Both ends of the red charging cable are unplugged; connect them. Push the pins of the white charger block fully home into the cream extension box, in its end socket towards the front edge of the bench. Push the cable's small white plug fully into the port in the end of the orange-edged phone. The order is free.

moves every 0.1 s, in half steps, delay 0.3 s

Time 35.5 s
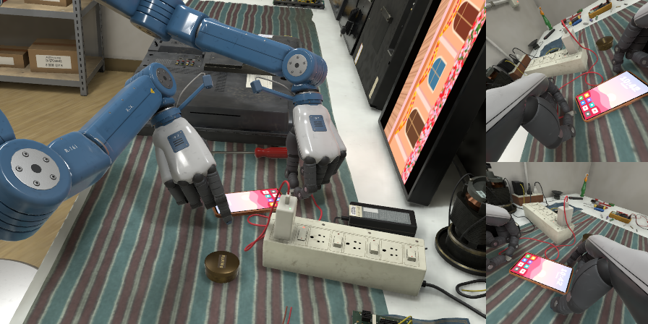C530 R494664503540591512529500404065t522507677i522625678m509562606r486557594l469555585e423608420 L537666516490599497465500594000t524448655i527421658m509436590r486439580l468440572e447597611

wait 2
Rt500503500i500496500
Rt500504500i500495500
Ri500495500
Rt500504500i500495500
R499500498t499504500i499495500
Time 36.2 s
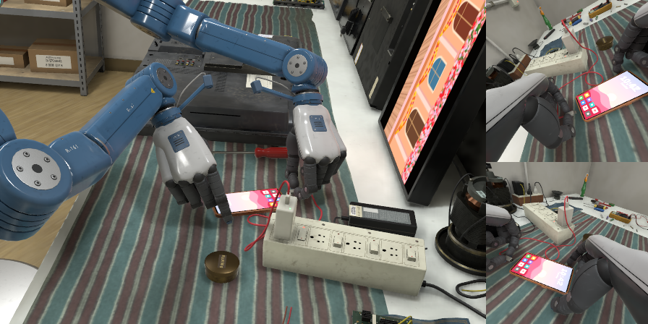C530 R494664503540591512529500404063t522508677i522623678m509562606r486557594l469555585e423608420 L537666516490599497465500594000t524448655i527421658m509436590r486439580l468440572e447597611

R499504498t499504500i500495500
R497508500t499504500i500495500
hold
Rt499504500
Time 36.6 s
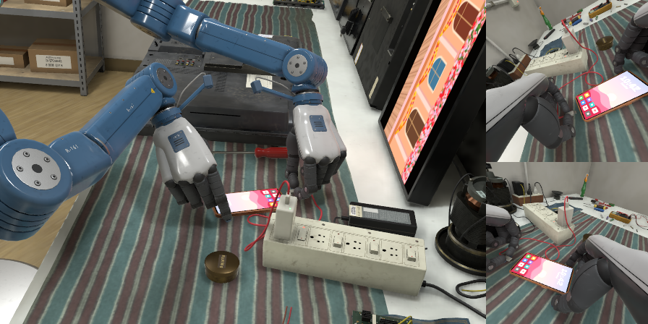C530 R495664503540591512528500404057t522512677i521617678m509562606r486557594l469555585e423608420 L537666516490599497465500594000t524448655i527421658m509436590r486439580l468440572e447597611

R498510501t499505500
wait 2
R498508501
Ri499500500
hold
Rt499505500
hold
Rt499505500
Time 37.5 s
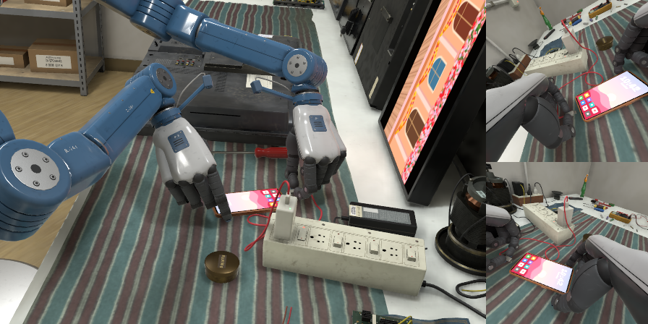C530 R494664503541591512529500404056t522513677i521618678m509562606r486557594l469555585e423609420 L537666516490599497465500594000t524448655i527421658m509436590r486439580l468440572e447597611

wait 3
R499510498t499505500
Rt499502500i500498500
Rt499512499i501488499m500500497r500501497l501500498
R499508498t500522498i502479498m500499495r500500496l501501496
R497508500t500527497i502474497r500500496
Rm500500495r500500496l501501496
Rt500527496i502475496m500500495r500500496l501501497
Ri502475496r500501496l501501497
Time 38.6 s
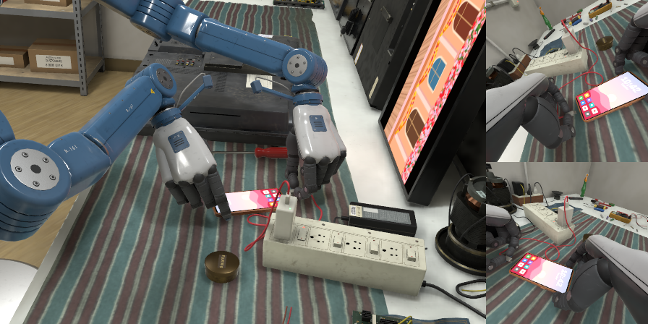C530 R495665503541591512528500404047t523519676i522612678m509562602r486557591l470556582e423609420 L537666516490599497465500594000t524448655i527421658m509436590r486439580l468440572e447597611

Ri502474496m500500496r500501496l500501497
Rm501500496r500501496l500501497
hold
Rm500501496r500501496l500501497
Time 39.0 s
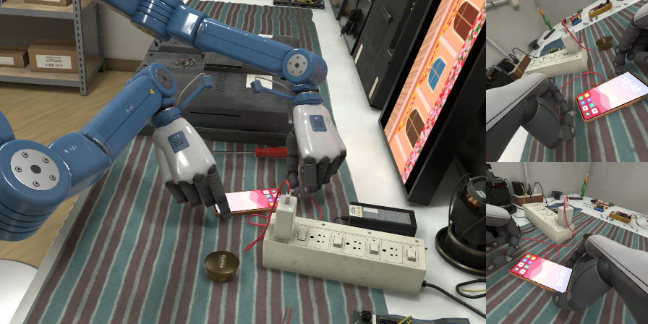C530 R494665503541591512529500404046t524520676i522612678m509561596r486558586l470557578e423609420 L537666516490599497465500594000t524448655i527421658m509436590r486439580l468440572e447597611

R498510501 L499498498500498500500t502491496m500500499r499500499
L499500493
Rm500502498r499502498l500501499 L500502490500498500500
L501504492
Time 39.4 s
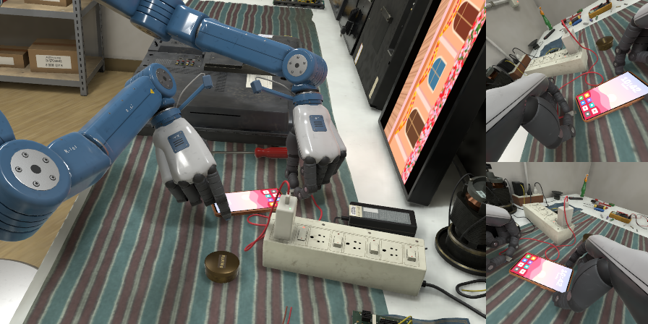C530 R494665503541591512529500404046t524520676i522612678m509562591r486559582l469559574e423609420 L537666516490599497465500594000t524448655i527421658m509436590r486439580l468440572e447597611

R497508500 L501506494
L500506497
L497504500
L497504500
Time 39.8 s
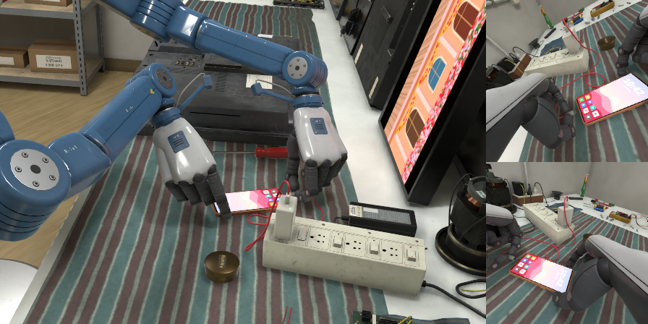C530 R494665503541590512529500404047t524520676i522612678m509564589r486560579l469560573e423609420 L537667514490599497464499593000t525448655i527422658m509436589r485439579l468440572e447597609

L497504500
R498510501 L498504501
L498504501
L498506501
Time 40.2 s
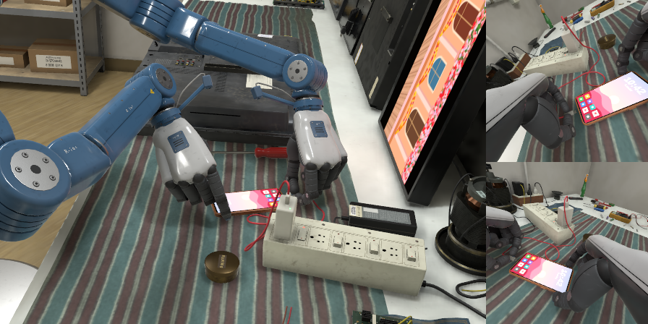C530 R494665503541590512529500404047t524520676i522612678m509564589r486560579l469560572e423609420 L538669514490599497464500593000t525448655i527422658m509436589r485439579l468440572e447597608

L497506500
L497498500
hold
L498498501
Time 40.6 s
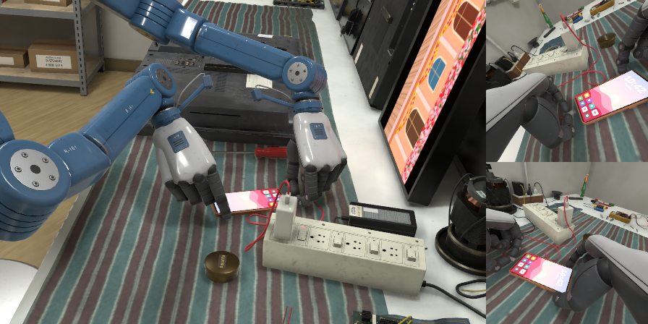C530 R494665503541590512528500404047t524520676i522612678m509564589r486560579l469560572e423609420 L538670514490599496464500593000t525448655i527421657m509436589r485439579l468440572e447598608

hold
hold
hold
hold
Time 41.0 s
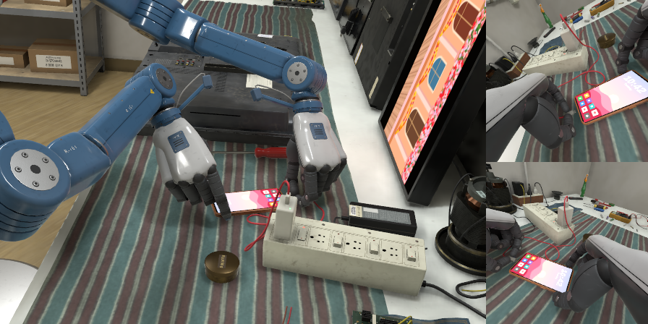C530 R494665503541590512529500404047t524520676i522612678m509564589r486560579l469560572e423609421 L537670514490599497464500593000t525448655i527421657m509436589r485439579l468440572e446598608

L497494500500506500500
L494490499500512500500
L493490498
R497508500 L493496498
L493498501
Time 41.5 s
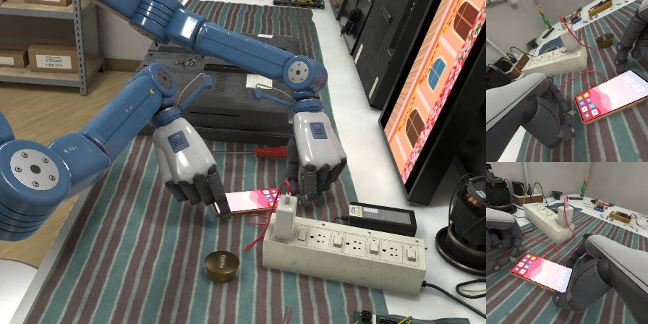C530 R494665503541590512528500404047t524520676i522612678m509564589r486560579l469560572e423609421 L537669514490599497466500594000t525448655i527421657m509436589r485439579l468440572e447598607

L493498501
L493498498
R498510501 L493498498500502500500
L492498499
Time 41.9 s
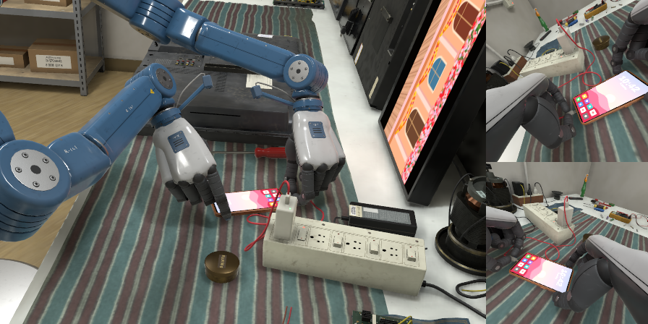C530 R494665503541590512529500404047t524520676i522612678m509564589r486560579l469560572e423609420 L536669514490599497469499595000t525448655i527421657m509436589r485439579l468440572e447598607

L490498498
L490500498
L498498501
L501498502
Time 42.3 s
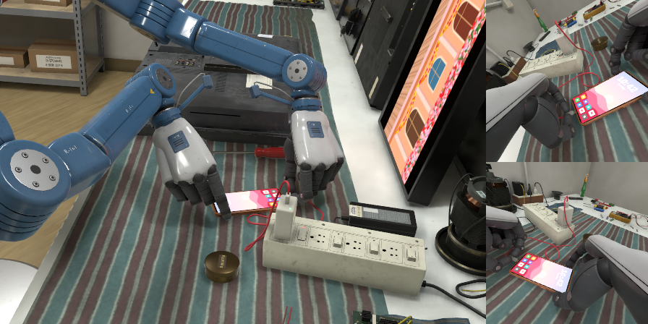C530 R494665503541590512528500404047t523520676i522612678m509564589r486560579l469560572e423609420 L535668514490599497469499595000t524448655i527421657m509436589r485439579l468440572e447598608

hold
hold
R497508500
hold
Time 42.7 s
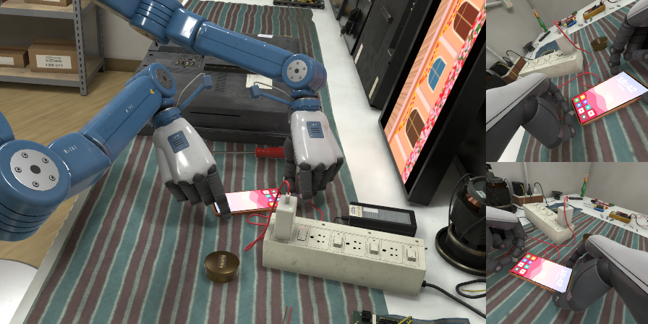C530 R494665503541590512528500404047t524520676i522612678m509564589r486560579l469560572e423609421 L535668513490599497469499595000t524448655i527422657m509436589r485439579l468440572e447598608

Lt501490495i501510495m500500501
L497498500t502484492i502515492r500500501l501501501
L496500498t503483491i503516490
Lt503482491r500499500l501500500
R498510501 L493500498i503517490
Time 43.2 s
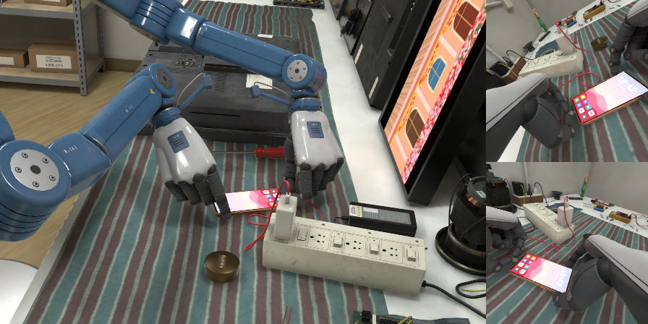C530 R494665503541590512529500404047t524520676i522612678m509564589r486560579l469560572e423609420 L535668513490599497469499595000t524448655i526422657m509436589r485439579l468440572e447598608

L490500498i502517490m500500499
L487500497
L486500499
R498508501 L487500497t506484491r500500499
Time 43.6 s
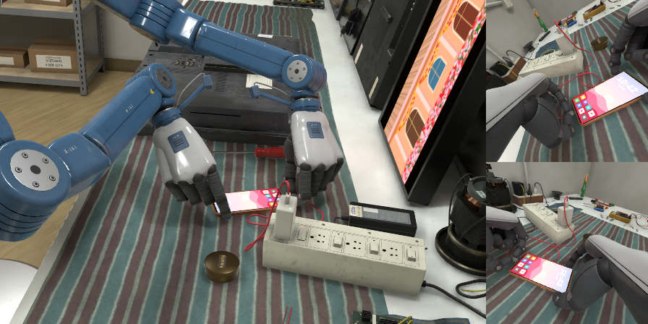C530 R494665503541590512529500404047t523520676i522612678m509564589r486560579l469560572e423609420 L535669513490599497469499595000t524447655i531422657m509436590r486439580l469440573e446598608

L486500496
L486502496
L483502496
L482502494t508484491
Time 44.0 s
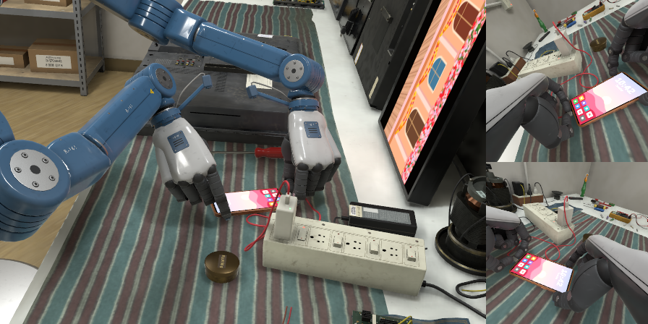C530 R494664503541590512529500404047t523520676i522612678m509564589r486560579l469560572e423609420 L534668513490599497469500595000t521446655i531422658m509436589r486439580l469440572e446599609

L482502494500500500500
R503510500 L482502494
hold
R504508502 L498498501500500500500t505484492
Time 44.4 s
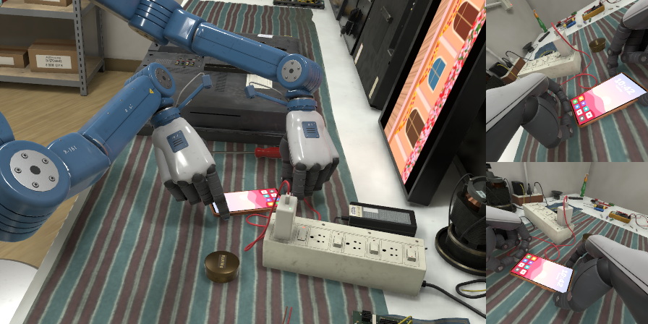C530 R494664503541591512528500404047t522520676i521612678m509564589r486560579l469560572e422609420 L533668513490599497469500595000t521447655i531422658m509436589r486439579l469440572e445599610

L500502500
hold
R503508500
hold
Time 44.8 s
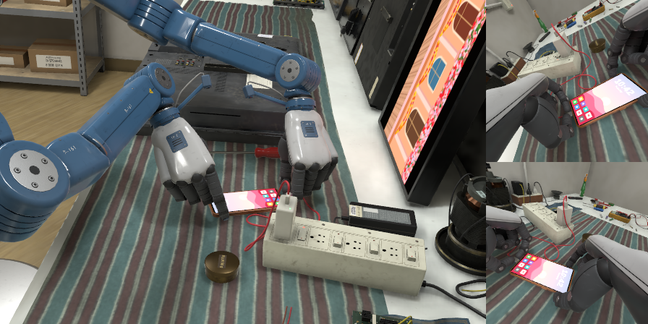C530 R494664503540591512528500404047t522520676i521612678m509564589r486560579l469560572e422609420 L532668513490599497468500595000t522447655i531422658m509436589r486439579l469440572e445599610

hold
L496502498t504486493
L496502498500502500500t502494497i499506496
L497504500t500501500i500499500
hold
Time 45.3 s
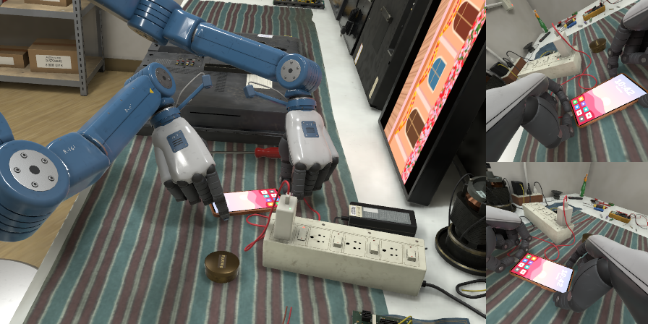C530 R494664503540591512528500404047t522520676i521612678m509564589r486560579l469560572e422609420 L533668513490599497468500595000t522447655i531422658m509436589r486439579l469440572e445599610

Lt500501500
Lt500501500i500498501
Lt500503500i500495501m500500501r500500501l500500501
Lt500504500i500492501
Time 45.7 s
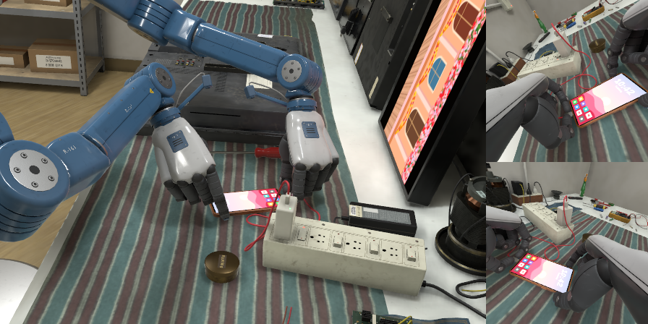C530 R494664503540591512528500404047t522520676i521612678m509564589r486560579l469560572e422609420 L533668512490599497469500595000t522448655i530423657m509436589r486439579l469440572e445599609

Lt501502500i501491502
hold
Li501495502
L497500500
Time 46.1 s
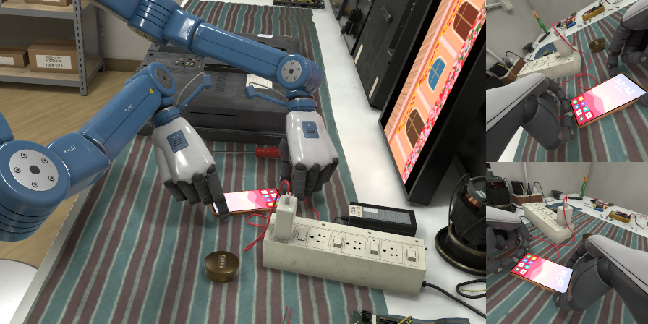C530 R494664503540591512528500404047t522520676i521612678m509564589r486560579l469560572e422609420 L533668513490599497469500595003t522451655i530418656m509436589r486439580l468440573e445599609

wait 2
Li500499502
hold
L497502500
L504504502i500499501
L514506504i500500501
L518504506
L518502506i498501499m500502506r500501502l500501502
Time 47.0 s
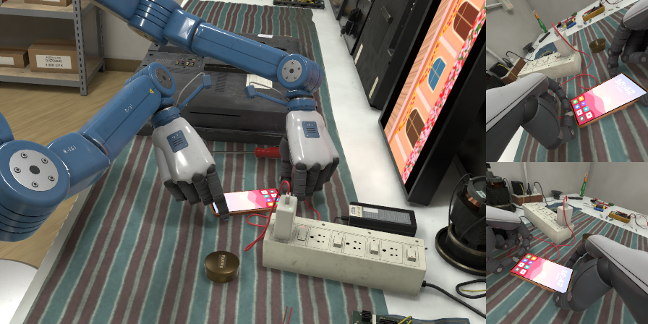C530 R494664503540591512528500404047t522520676i521612678m509564589r486560579l469560572e422609420 L533668513490599497469500595005t523451655i531415658m509436590r486439581l468440573e445599609

L512502505
Lt501500500i497501499m500501507r500501502l500500503
Li496501499m500500507r500501503l502503505
Li496501499m500500507r500504506l501501504
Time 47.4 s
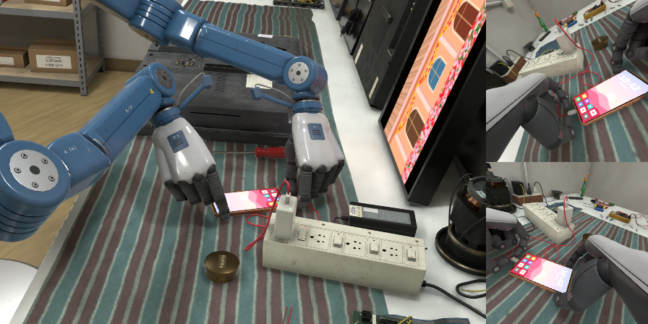C530 R494664503540591512528500404047t522520676i522612678m509564589r486560579l469560572e422609420 L536670513489599497469500595004t523451655i531415658m509437591r486439581l468441573e447598606

Li496501499m500500506r500503506
Li498500499r500503505l501502504
Lt501500500i498500499m500500503r500500503l501502505
L501500502r500500503
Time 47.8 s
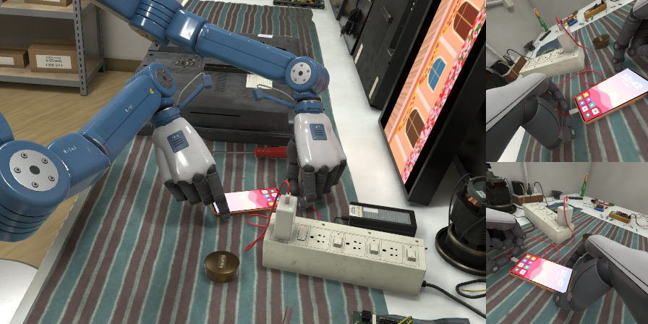C530 R494664503540591512528500404047t522520676i522612678m509564589r486560579l469560572e422609420 L537670514490599497469500595003t523451655i526416657m509438601r486442586l469443579e447598606

Li499500500
Li500500501r500499502
Lr500499502l501500501
Lt500499500
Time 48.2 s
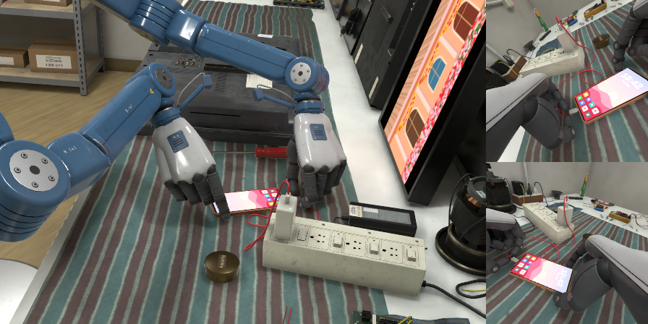C530 R494664503540591512528500404047t522520676i522612678m509564589r486560579l469560572e422609420 L537670514490599497469500595003t524451655i525416656m509438605r486444591l469445583e447598605

L498498501t500497500i500502500
R500510500 L499498506t500495500i501505500
L501496507
R500508500 Lt500496500i501505500
Lt499497500i500505500
Lt500497500i500505500
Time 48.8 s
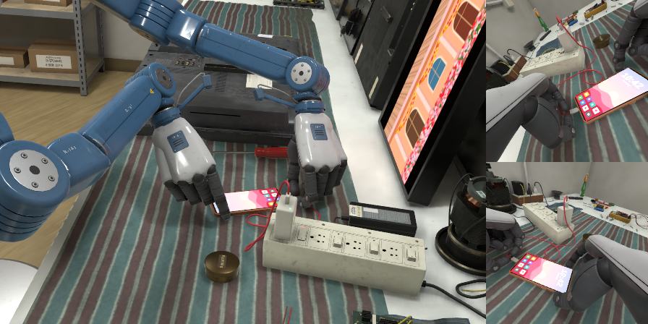C530 R494664503541591512528500404047t522520676i522612678m509564589r486560579l469560572e422609420 L538670514490599497469500595000t525448655i526417657m509438605r486443594l470445585e447598605

Lt500496500i500505500
Lt500495499i501506499
L497498500t500494499i501506498
L494498499t500498498i501503498
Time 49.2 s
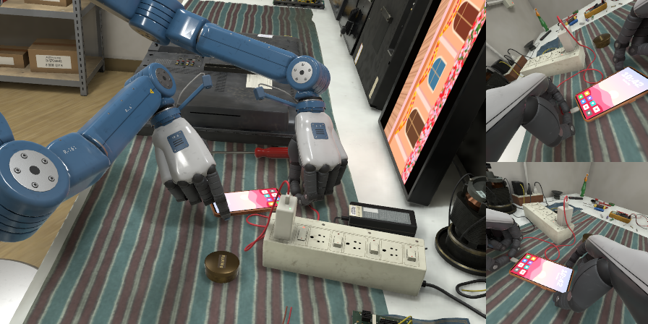C530 R494664503540591512529500404047t522520676i522612678m509564589r486560579l469560572e422609420 L538670515490599497469500595000t524445655i526423657m509438605r486443594l470445585e447598606

L492498499t500495497i501505497m499500498r500500498l500500498
L490498498t501494496i501507496m500501495r500500496l501500496
L487500497t501493496r500500496
L487500497t501492496i501508496m500500495r500500496l501499496
L486500496m500500495r500500496l501499496
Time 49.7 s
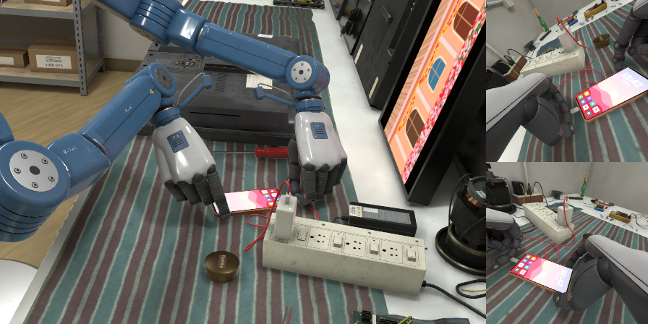C530 R494664503540591512529500404047t522520676i522612678m509564589r486560579l469560572e422609420 L538670515490599497469500595000t524444656i527425658m509438605r486443594l470445585e447598606

R501508502 L485498494t502491496i502509496r500500496
L483500496m500500496r500499496l500499497
L482500494m500500496r499499496l500499497
L481502493i501509495m500500496r499499496l500499497
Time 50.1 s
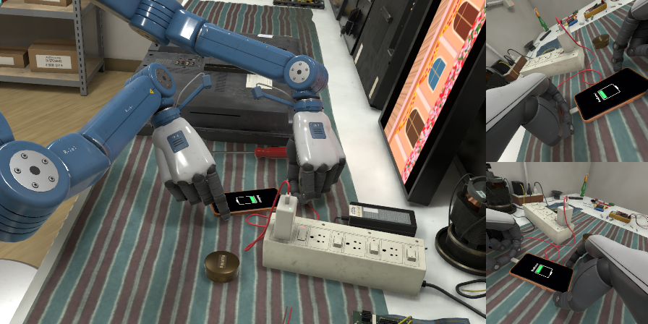C530 R494664503541591512529500404047t522520676i522612678m509564589r486560579l469560572e422609420 L537669515490599497469500595000t524443655i526425657m509438598r486443588l470444579e446598607

L500498500500500500500m500499496r499499496l500499497
L502500499
Lm500498498r500498498l500499498
Lm500498498r500498499
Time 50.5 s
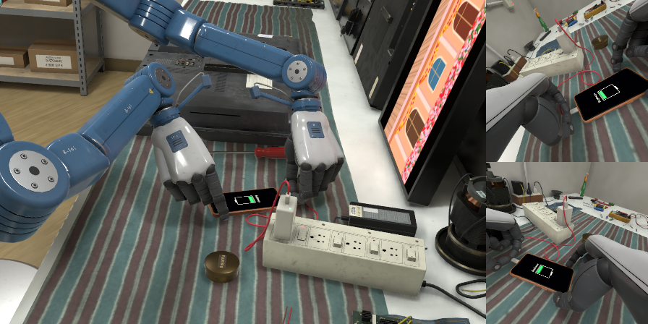C530 R494664503540591513528501404047t521520676i521612677m509564589r486560579l469560572e422609420 L536669515490599497469500595000t523443655i526425658m509439593r486443583l470442575e446599608

R503508500 Lr500498499l500499499
Lr499498499
L496498495t502492496i502508495
Lt502498497i501501497m500502504r500501502l501501502
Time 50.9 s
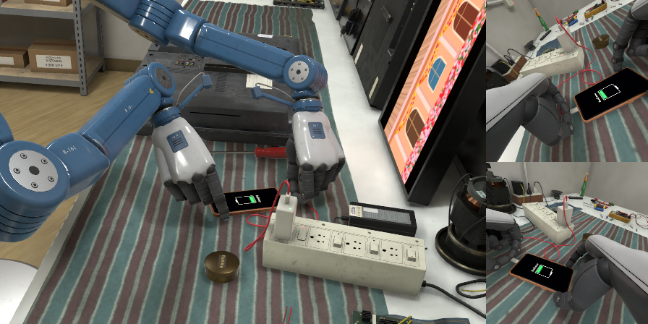C530 R494664503540591512528501404047t521520676i521612678m509564589r486560579l469560572e422609420 L536670515490599497469500595000t523442655i526426658m509436589r486440580l469441572e446599607

L497498497t501509501i499490498m500505508r500502506l502503508
L499498498t501515501i498484499m499500510r500503512l501502508
Lt501516502i498484500m499500507l500502505
Lt500511500i498492501m500500504r500501506l500501502
Lt500505499m500500503r500500503l500500502
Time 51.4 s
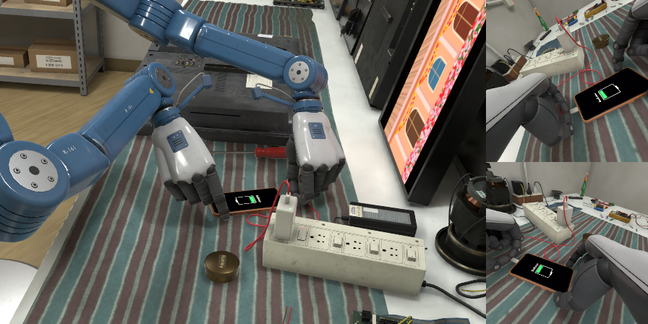C530 R494664503540591512528501404047t521520676i521612678m509564589r486560579l469560572e422609420 L537670515490599497469500595000t524444654i527423656m509438593r486441582l469442575e446598607

Lm500500503r500500502l501500502
Lt500499499i500501500m500500503l501500502
Lt500498500m500500503r500500501l501500502
L498496501t500498500m500499503l500500502
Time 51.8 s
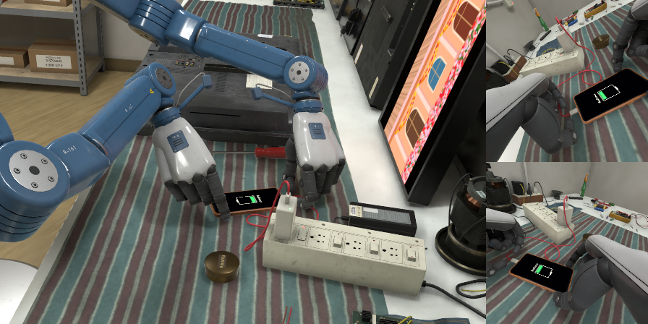C530 R494664503540591512529500404047t522520676i522612678m509564589r486560579l469560572e422609420 L537670514490599497469500595016t524460655i524408657m509439601r486443592l469444581e446598607

L498490501m500499502l500501502
L500480500
L500468500
L498458501
L501446502
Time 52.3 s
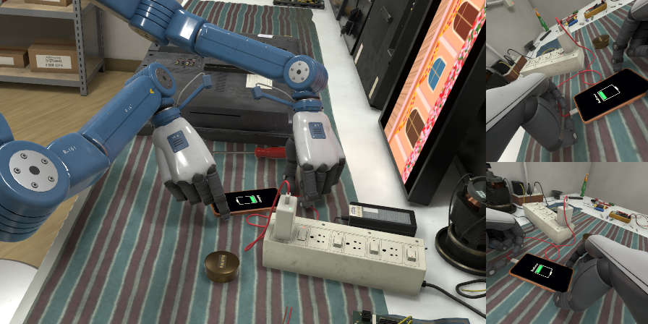C530 R494664503540591512529500404047t522520676i522612678m509564589r486560579l469560572e422609420 L537669514490599497469500595014t524459655i524408657m509438605r486443594l469444584e446598607

L504434502
L508424504
L512422505
L514432504
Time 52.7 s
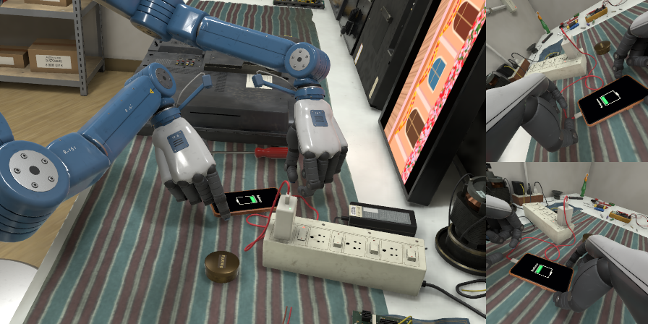C530 R494664503540591512529500404047t522520676i522612678m509564589r486560579l469560572e422609420 L537661514490599497469500595014t524459655i524408657m509438605r486443594l469445585e447596609

L513444503e518466488
L507462502e514474489
L504476502e510482490
Rt500526496r500501500
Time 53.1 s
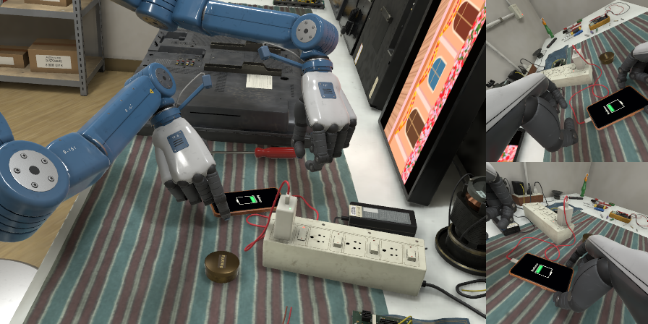C530 R494664503540591512529500404047t522520676i522612678m509564589r486560579l469560572e422609420 L540645515491599497469500595014t524459655i524408657m509438605r486443594l469445585e450590611

L498496501
L498498501
hold
Rt500519498i501482498
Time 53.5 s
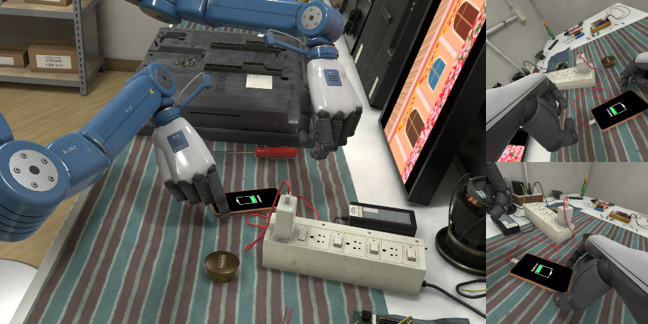C530 R494664503540591512529500404047t522520676i522612678m509564589r486560579l469560572e422609420 L541640515490599497469500595014t524459655i524408657m509438605r486443594l469445585e452586611

Rt500505500i500495500
R500506500t500499500i500501500
R497506500
R497504500t500499500i500501500
R497502500i500501500
Rt499497500i500503500
R498500501t499492500i500508500m500498505r500499502l500499502
R498496501t498488500i499513500m500499508r500499505l501497507
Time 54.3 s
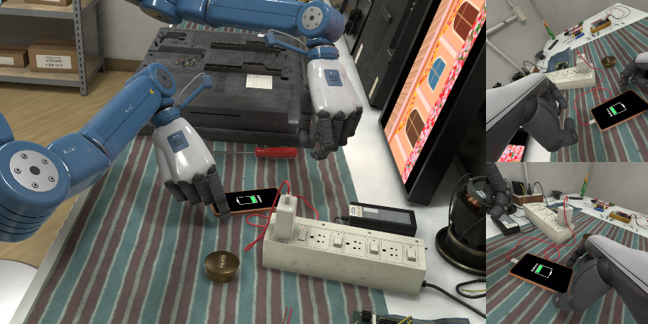C530 R494664503540591512529500404051t522518676i522614678m509564589r486561580l469560573e422609420 L541640516490599497469500595014t524459655i524408657m509438605r486443594l469445585e452586611

R498488501t498486500i499514500m500499508r500498505l500498505
R497478500t499492500i500505500m500500509r500498509l501498507
R494460499t500499500i500499500m500499508l500500504
R493448498t501503500m500499506r500499507e516476494
R492440499m500499503r500500503l501500502e538442487
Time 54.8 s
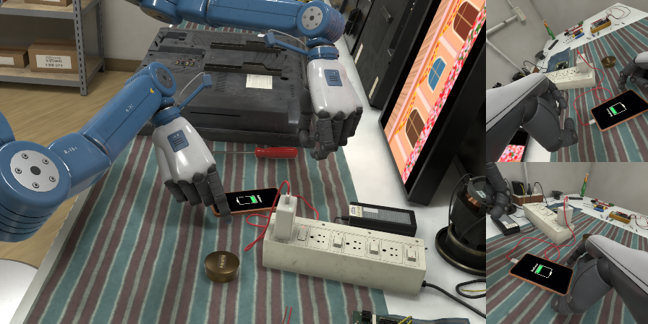C530 R494664503540591512529500404068t521506677i521627678m509563596r486559584l469557578e422609420 L541640516490599497469500595014t524459655i524408657m509438605r486443594l469445585e452586611

R490440498r500500502e557408484
R489434499t500501500m500500501r500500501e563388485
R485426497l500499501e559378487
R485432494e546392490
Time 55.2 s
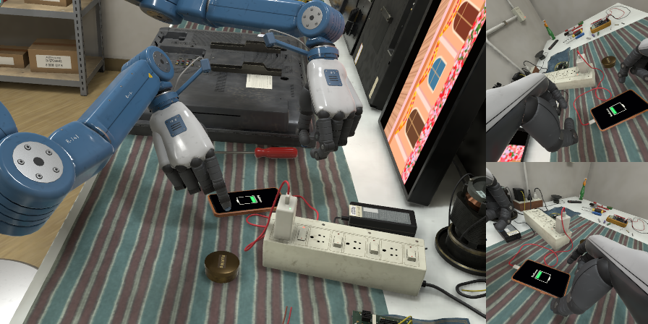C530 R493654502541590512529500404067t521506676i521627678m509562604r486557593l469557582e426603419 L541640516490599497469500595014t524459655i524408657m509438605r486443594l469445585e452586611

R489446496l500499501e529422494
R493468498e516454497
R497484500e508478501
hold
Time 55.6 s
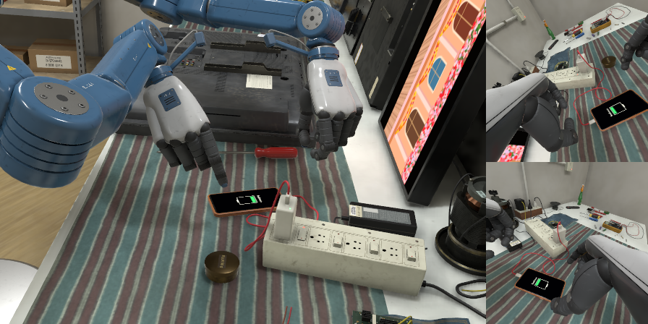C530 R491640502542590512528500404066t521506676i521626678m509562605r486557593l469556584e438579415 L541640516490599497469500595014t524459655i524408657m509438605r486443594l469445585e452586611

hold
hold
R496498501
hold
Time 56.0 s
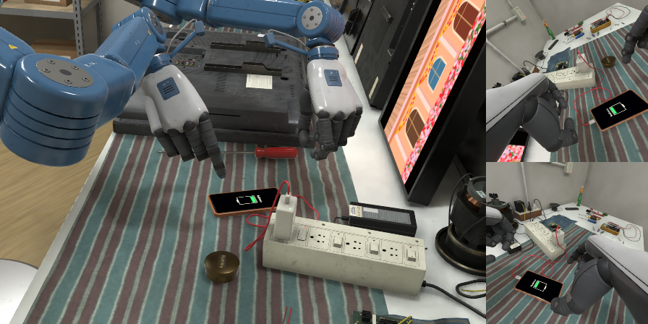C530 R490636501541590512528500404066t521506676i521626678m509562605r486557593l469556584e440573415 L541640515490599497469500595014t524459655i524408657m509438605r486443594l469445585e452586611

R496500501
R497500503
hold
hold
